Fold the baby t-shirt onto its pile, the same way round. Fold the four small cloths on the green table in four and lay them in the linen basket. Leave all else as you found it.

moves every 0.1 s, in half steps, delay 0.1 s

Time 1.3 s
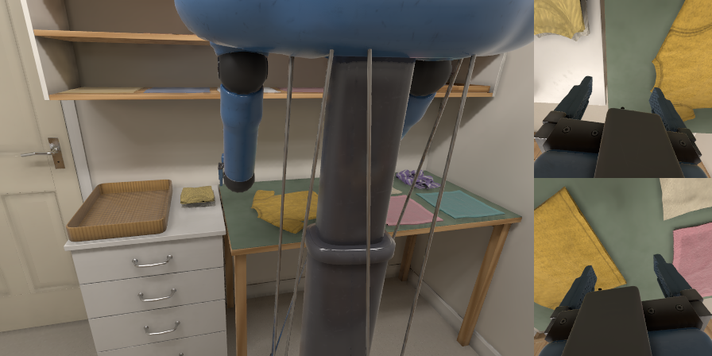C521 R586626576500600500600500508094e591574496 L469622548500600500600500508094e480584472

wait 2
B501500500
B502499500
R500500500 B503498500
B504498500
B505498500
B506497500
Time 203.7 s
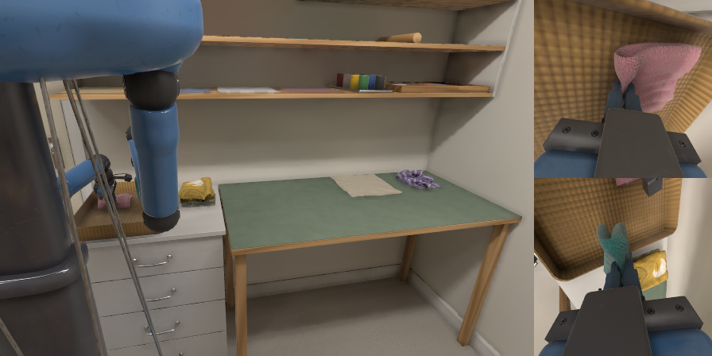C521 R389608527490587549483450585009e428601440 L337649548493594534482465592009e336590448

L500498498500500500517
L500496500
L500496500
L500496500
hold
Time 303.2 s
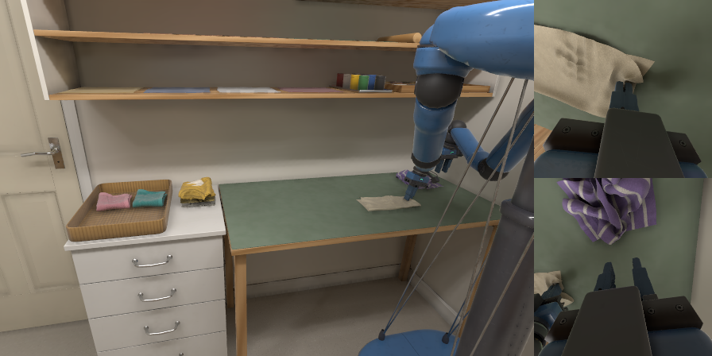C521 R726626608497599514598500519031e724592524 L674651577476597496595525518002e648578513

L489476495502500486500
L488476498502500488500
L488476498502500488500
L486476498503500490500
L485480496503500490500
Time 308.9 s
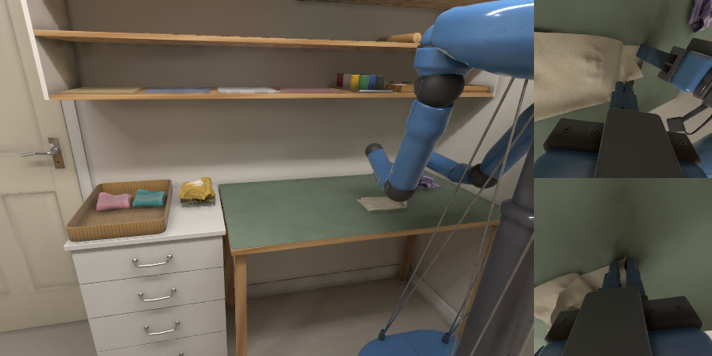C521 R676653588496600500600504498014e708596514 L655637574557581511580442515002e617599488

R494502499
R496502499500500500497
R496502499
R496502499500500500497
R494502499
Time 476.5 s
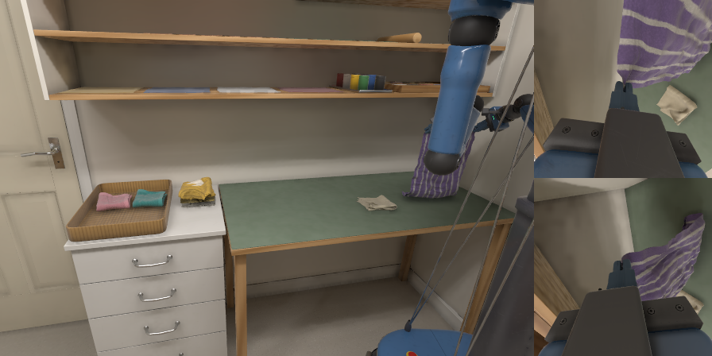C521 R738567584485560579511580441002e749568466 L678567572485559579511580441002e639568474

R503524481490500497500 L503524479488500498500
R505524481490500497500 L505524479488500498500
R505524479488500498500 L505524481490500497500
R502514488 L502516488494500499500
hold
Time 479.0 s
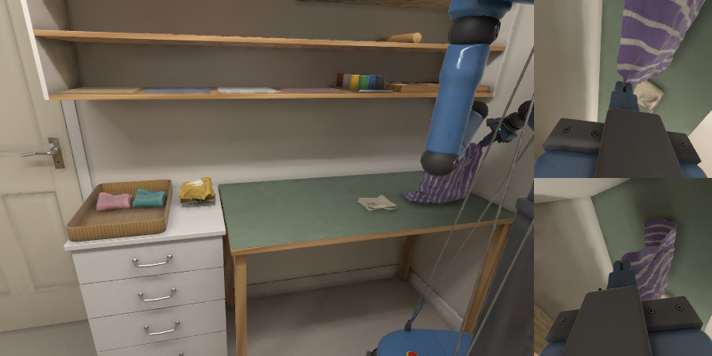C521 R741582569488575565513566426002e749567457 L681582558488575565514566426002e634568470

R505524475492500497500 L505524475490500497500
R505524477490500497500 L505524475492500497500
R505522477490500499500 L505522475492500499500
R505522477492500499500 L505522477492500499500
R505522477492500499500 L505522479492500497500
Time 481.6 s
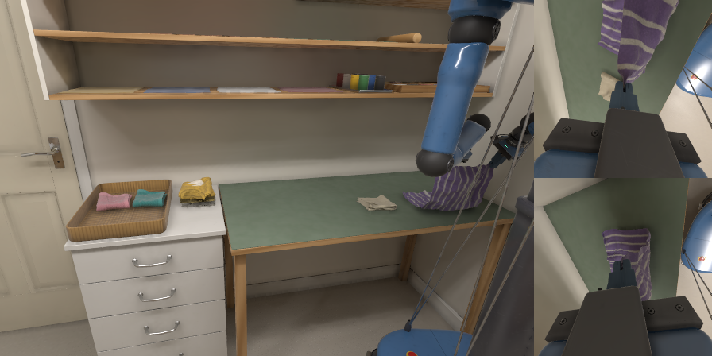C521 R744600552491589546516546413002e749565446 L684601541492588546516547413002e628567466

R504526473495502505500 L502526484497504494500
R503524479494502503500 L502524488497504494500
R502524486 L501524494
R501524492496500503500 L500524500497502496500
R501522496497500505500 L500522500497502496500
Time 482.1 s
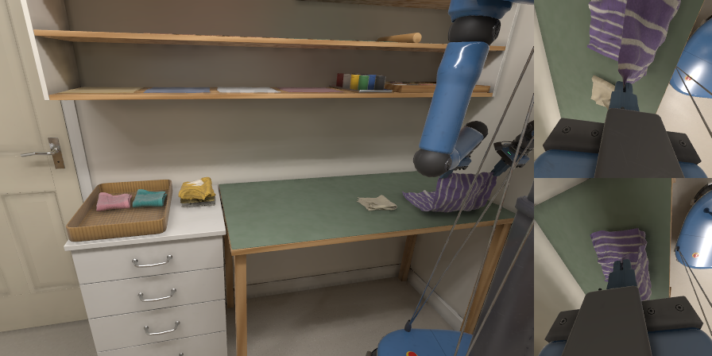C521 R745607547489590542513543411002e748564443 L684607539496590544515544412002e625566464

R500520498496502503500 L500522500497504496500
R499520504496502503500 L499520506497504496500
R498518514494502503500 L496518515497502496500
R497518523494502503500 L495518523496502499500
R494520527494500503500 L496518529496502499500
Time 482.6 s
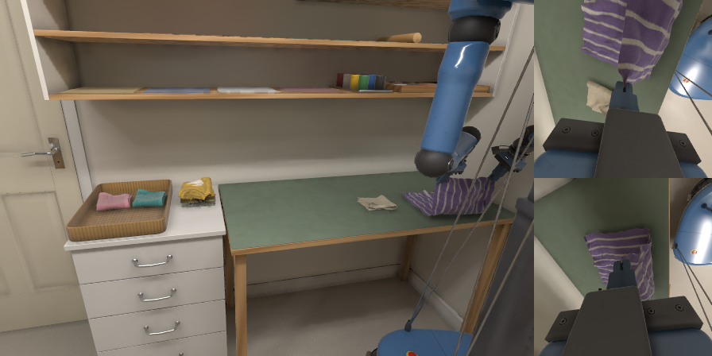C521 R745613549487591538510540409002e748565447 L684613542500591541514541410002e627566462

R494522531492500501500 L496522531494502497500
R494524531490500497500 L494524529492502497500
R492528531490500497500 L492526531490500497500
R492530531490500497500 L492530531490500497500
R494530531490500497500 L493530533490500497500
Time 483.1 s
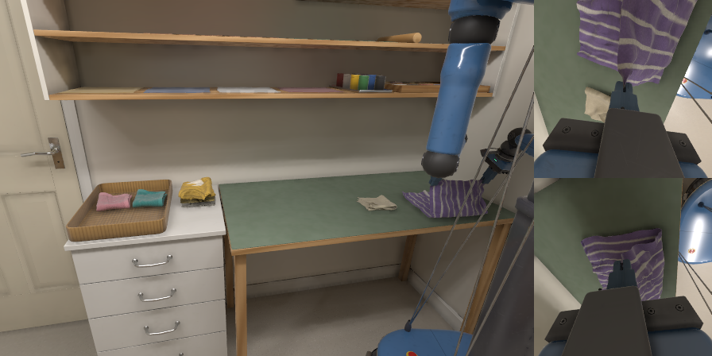C521 R743621558488595530511531406002e749568460 L682621550503594533514533406002e634568466

R495528533490500499500 L493530533490500499500
R494528531490498499500 L494528531490502499500
R494528529490498497500 L494526529490502497500
R494526529490500497500 L494526529488500498500
R494526529488500498500 L494526529488500498500
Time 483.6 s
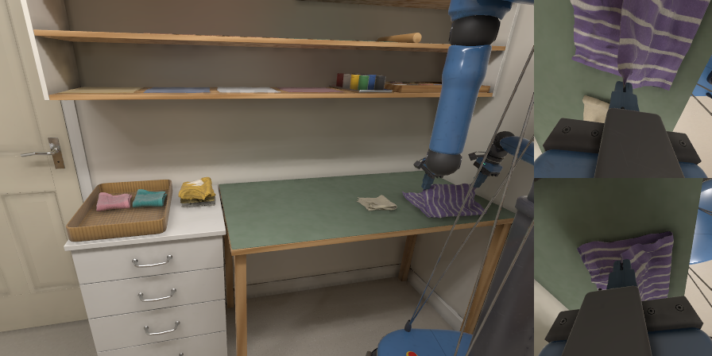C521 R741629566489597520512521403002e749568475 L681629559505597523514522403002e641568475

R494526529488500498500 L494526529490500497500
R494526529490500497500 L494526527490500497500
R494524527490500497500 L495524525488500498500
R495524525488500498500 L495524525488500498500
R495524523488500498500 L495524525488502498500
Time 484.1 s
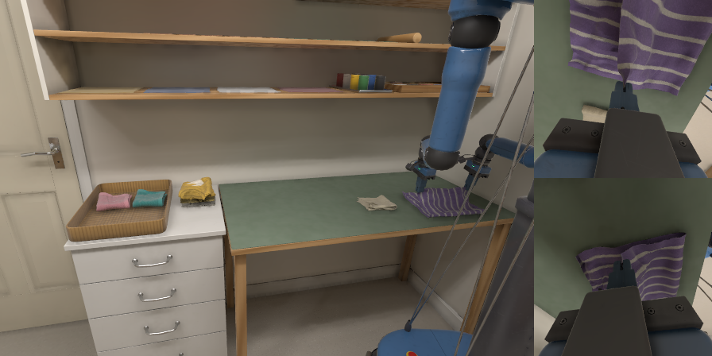C521 R740636574491599508512509401002e748567490 L679636567507599511514510402002e646568487

R495522523490498497500 L493524523490502497500
R495522523490498497500 L495522523490500497500
R497520521490500497500 L495520521490500497500
R498512512 L498510512494500499500
R499502504498500500500 L498502502498500500500
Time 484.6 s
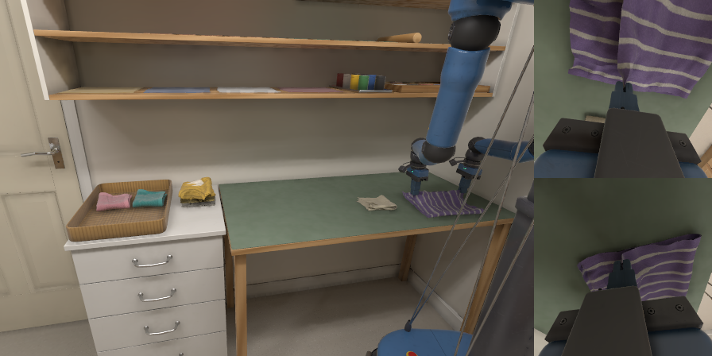C521 R739642580493600499513500401002e747563503 L678642573509600502513501401002e648566497

R500498498
hold
hold
hold
hold
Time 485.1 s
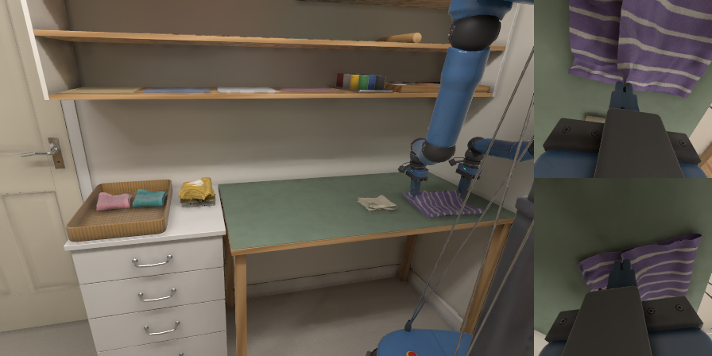C521 R739642580493600499513500401002e747563503 L678642572509600502513501401002e648566497

hold
hold
Re500510498 Le500510500
Re499520496 Le500518498
Re499524494 L500498500e499524496
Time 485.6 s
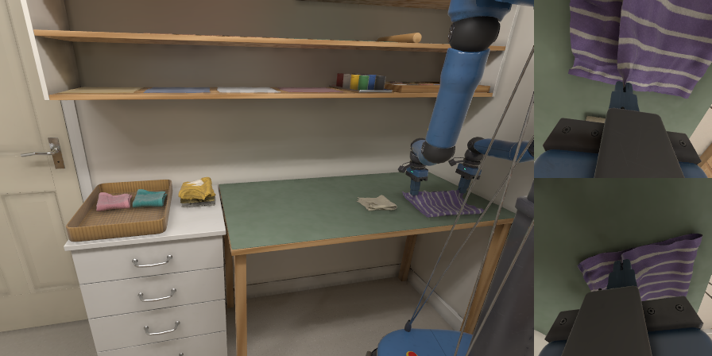C521 R739642580493600499513500401002e747565503 L678642572509600502513501401002e648568497

Re499526496 Le499526496
Re499530496 Le499530496
R500498500e499534496 Le499534496
Re499536496 Le499536496
R500498500e499538496 Le500538498
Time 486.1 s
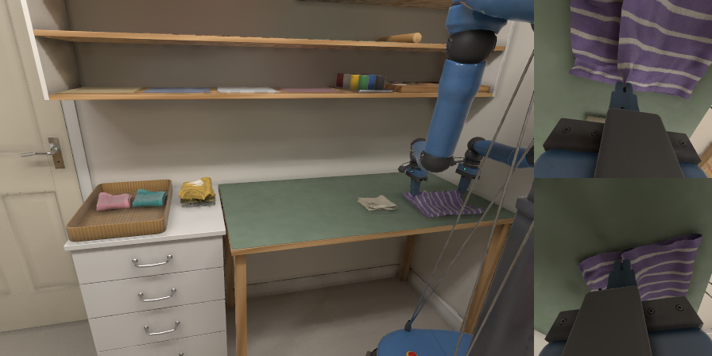C521 R739642580493600499513500401002e747574501 L678642573509600502513501401002e648576496

Re500540498 Le500540500
Re500540500 Le500540500
Re500540500 Le500540502
Re500540502 Le500540502
Re500540502 Le501540504
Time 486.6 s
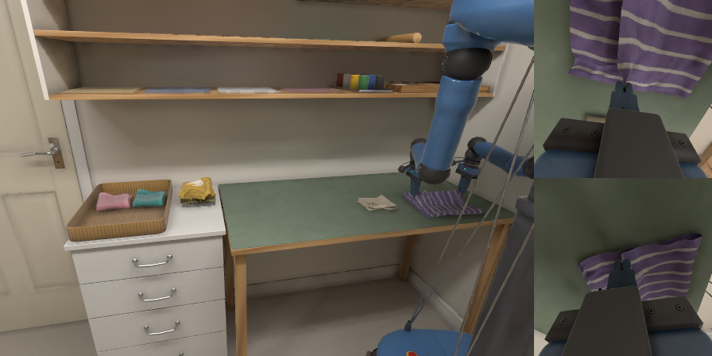C521 R739642580493600499513500401002e747583501 L678642573509600502513501401002e648585496

Re499540504 Le503540506
Re499540504 Le503540506
Re499540506 Le503540506
Re499538506 Le503538508
R500500500e499532506 Le503532508
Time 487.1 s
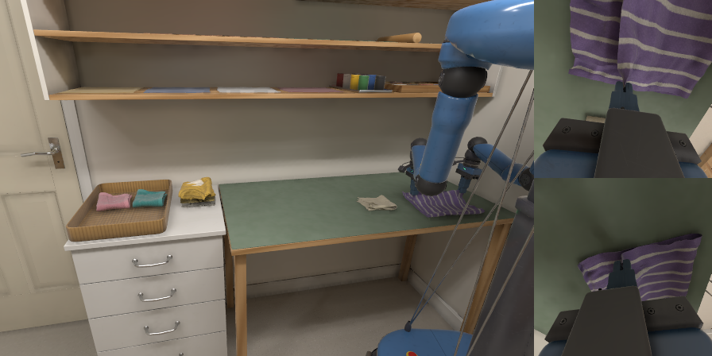C521 R739642580493600499513500401002e747596502 L678642573509600502513501401002e648599497

Re499526506 Le503528508
R500500500e499522506 Le503522506
Re499518506 Le503518506
Re499514504 L500502500e501514504
Le500510502
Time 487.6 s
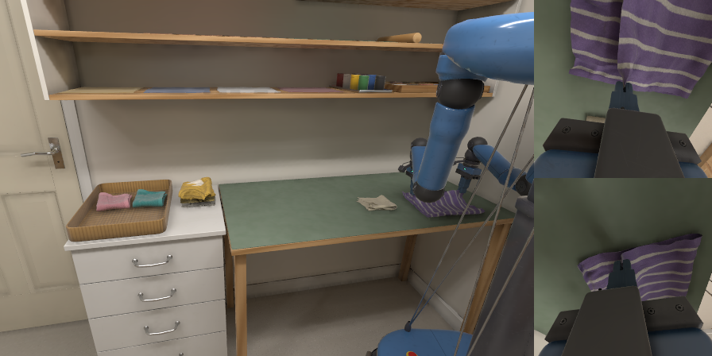C521 R739642580493600499513500401002e747602503 L678642573509600502513501401002e649605498

hold
hold
R500502500498500498500 L500502500498500500500
R497508508494500497500 L499508508494500499500
R494514517490500497500 L496512517490500499500
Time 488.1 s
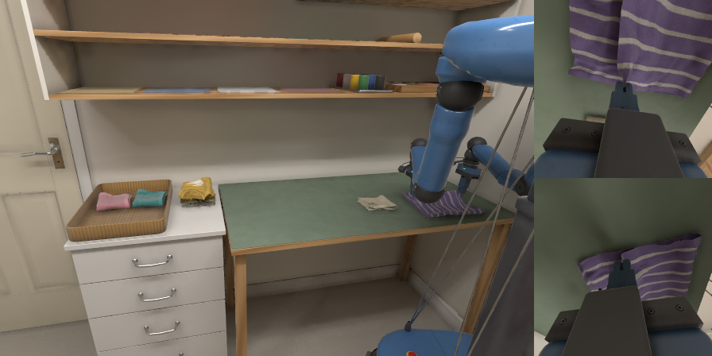C521 R739643581494600497513497401002e747602505 L678643573509600500513499401002e649605500

R493516523487500496500 L495514521486500500500
R495514523487498496500 L495514521486500498500
R495512519487498496500 L495512521488500498500
R494510517487500496500 L494510517488502500500
R496508517489500495500 L496510515488502500500
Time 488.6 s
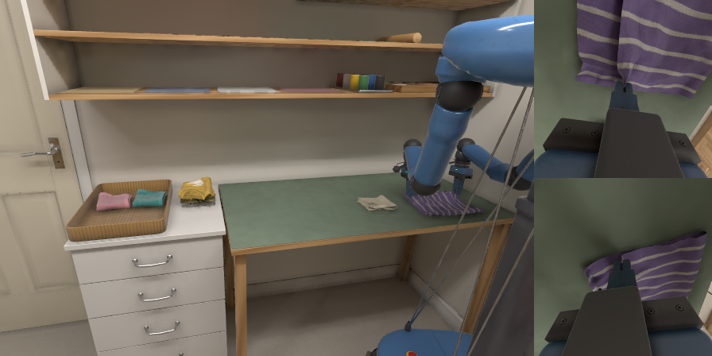C521 R737647586498599484513484402002e745597517 L677646579510599487512486402002e651601511

R496508517490500497500 L496508517488500498500
R496508517490500497500 L496508517488500498500
R496508517489500495500 L496508517488500500500
R498506514489500495500 L498506514488500500500
R498504512490500497500 L498504512490500499500
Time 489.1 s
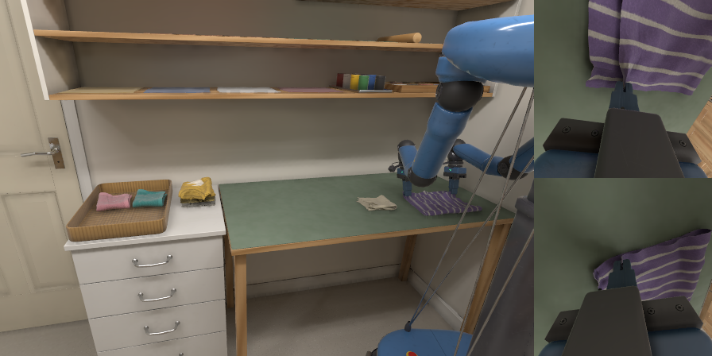C521 R736649591501596473513473404002e744590527 L676649583511596475512474404002e652596520

R499502506494500499500
hold
L500500498500500500500
hold
hold
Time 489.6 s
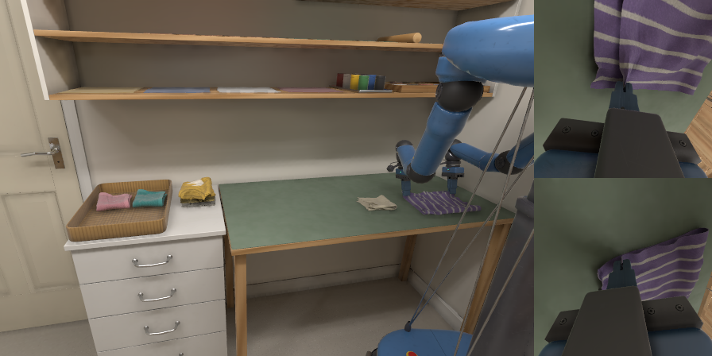C521 R736649592502596471512471405002e743588530 L676649584511596473512472405002e652595522

hold
R499502506497498494500 L499500506495502505500
R497502510495498491500 L497500510489502510500
R496502513 L498502512
R497504510498500498510 L497504510498500502510
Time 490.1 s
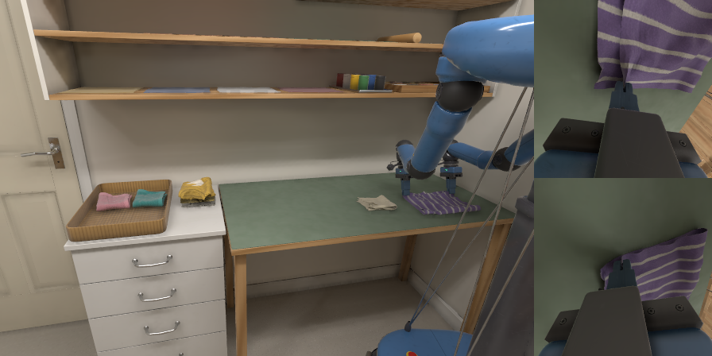C521 R736650594506595468512468406002e742584534 L675650586506595468512468406002e653592527

R499502506500500500506 L499502506500500500507
L500500502
R500500498500500500500
L500500498500500500497
hold
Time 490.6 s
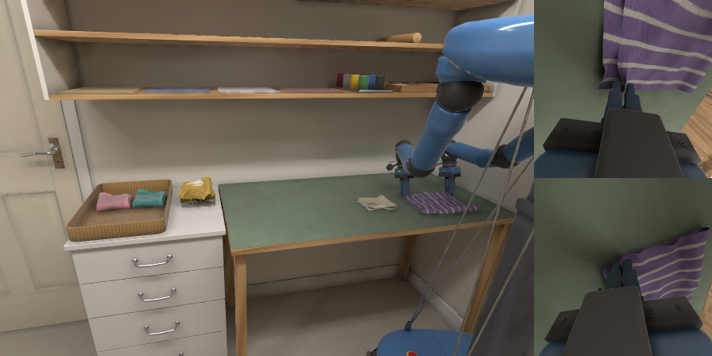C521 R736650595506595468512467406007e742583535 L675650587506595468512468406003e653591528

L500500500500500500506
hold
hold
hold
hold
hold
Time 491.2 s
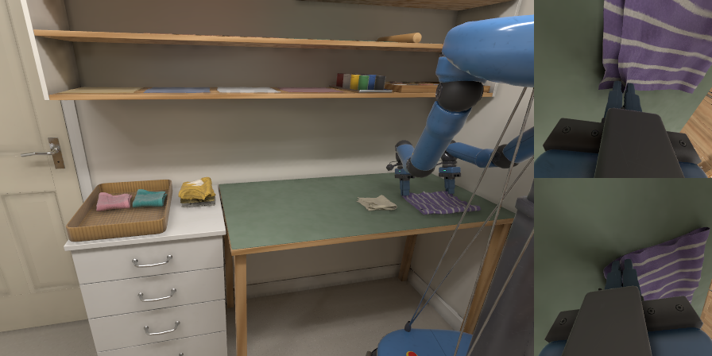C521 R736650595506595468512467406007e742583535 L675650587506595468512467406008e653591528

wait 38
R500500500500500500511 L500500500500500500510
R500500500504500501500 L500500500504500501500
R500498500506500501500 L500498500506500501500
R500498500506500501500 L500498500506500501500
R500498502508500501500 L498500500506500501500
R499500504510500503500 L499500504508500501500
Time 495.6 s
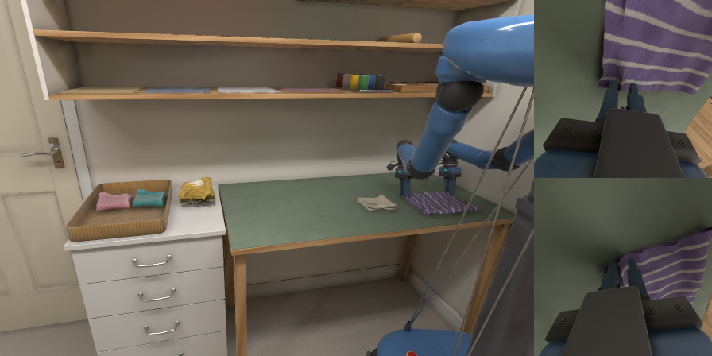C521 R736650595505596473512473405018e742586532 L675650587505596473513472405018e653593526

R499500508510500503500 L499500510510500503500
R498500514512500502500 L498500514510500503500
R497502519514500502500 L497500519512500502500
R497500521517500504500 L497500519514500502500
R497496519519500503503 L497498519517500504500
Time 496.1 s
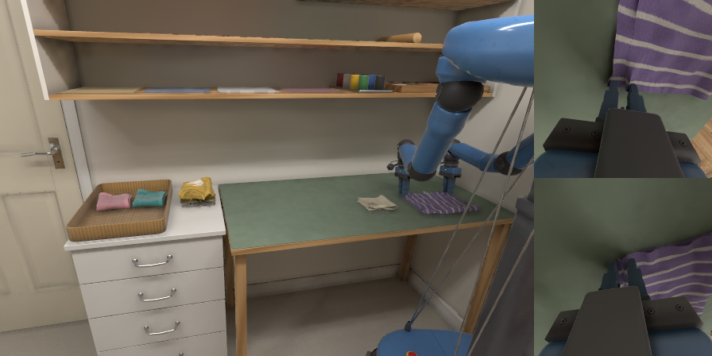C521 R735650599503599486513486402018e743589528 L674650592504599484513484402018e653594524

R497488519517500504503 L499488518515500504500
R498476516515500504506 L498474516512500502506
R500460512 L497460510508500501500
R499452504502500500500 L499452506
R498466502 L501468504
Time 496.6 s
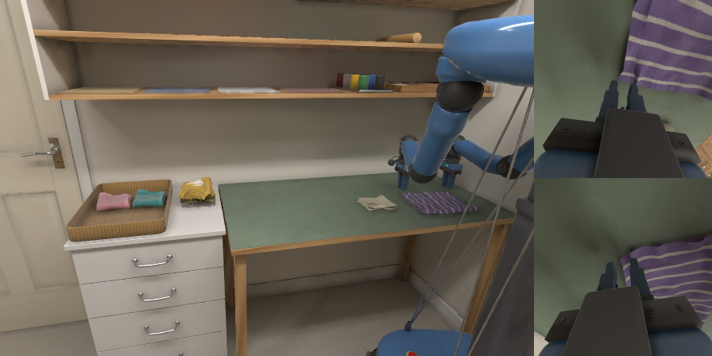C521 R735642603501600496513496401024e743591526 L674642595502600494513493401018e653595523

L500490500
hold
hold
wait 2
R503490492504492501500 L502492502500490502500
R508482483508482501503 L505484503500478502503
